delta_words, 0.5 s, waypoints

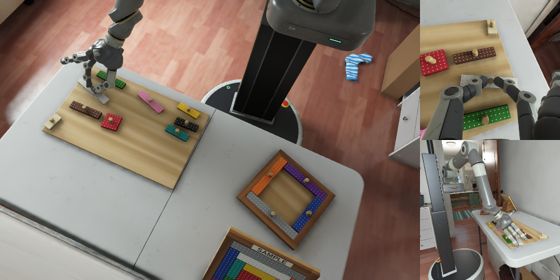R -310 973 650, -45 78 -44, -76 -7 65, 11, tips 0 -17 176, 30 124 157, 0 18 178, -30 124 157. Camera 1015, 9 90 42, 99 -10 0

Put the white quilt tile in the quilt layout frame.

R left 1 tipaway 0 close 11t500501499i500488510m500492498r500488509
